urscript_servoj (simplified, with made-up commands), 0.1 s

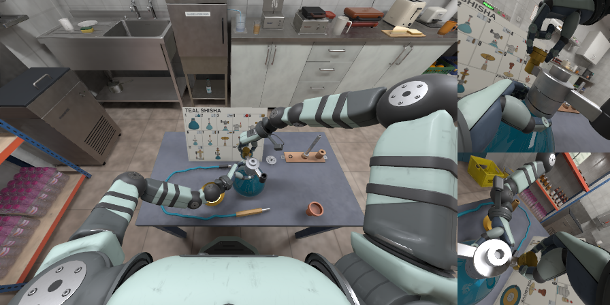R joints 124 18 25 95 -7 -31 -84, 501 -72 935, 0 0 -100, 5 100 0, 15, tips 13 20 104, 13 58 105, 5 37 53, -8 35 48. L joints 60 23 57 97 -46 24 -39, 452 -97 847, 9 -97 -22, -100 -9 0, 50, tips 14 -11 105, 17 -71 106, 4 -76 105, -10 -86 102. Torso joints 736. Base. Head 0 55. Camera 127 0 1458, 57 0 -82, 0 -100 0
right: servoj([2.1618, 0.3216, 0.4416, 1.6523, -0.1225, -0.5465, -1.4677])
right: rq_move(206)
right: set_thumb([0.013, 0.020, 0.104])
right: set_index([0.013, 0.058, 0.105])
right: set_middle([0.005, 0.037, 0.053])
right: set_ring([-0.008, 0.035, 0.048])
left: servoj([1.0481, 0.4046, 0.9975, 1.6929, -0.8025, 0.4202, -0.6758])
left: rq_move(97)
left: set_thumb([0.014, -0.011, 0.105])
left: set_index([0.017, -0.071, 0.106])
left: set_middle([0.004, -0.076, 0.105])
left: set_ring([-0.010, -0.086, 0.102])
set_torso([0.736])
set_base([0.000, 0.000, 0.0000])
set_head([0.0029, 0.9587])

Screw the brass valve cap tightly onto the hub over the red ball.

right: servoj([2.2291, 0.3627, 0.4696, 1.8456, 0.0035, -0.1796, -1.1545])
right: rq_move(254)
right: set_thumb([0.014, 0.037, 0.099])
right: set_index([0.015, 0.039, 0.099])
right: set_ring([-0.008, 0.036, 0.047])
left: servoj([1.0449, 0.4031, 0.9974, 1.6905, -0.8065, 0.4211, -0.6795])
left: rq_move(144)
left: set_thumb([0.011, -0.037, 0.099])
left: set_index([0.018, -0.054, 0.104])
left: set_middle([0.004, -0.066, 0.104])
left: set_ring([-0.010, -0.081, 0.103])
set_base([0.000, 0.000, -0.0002])
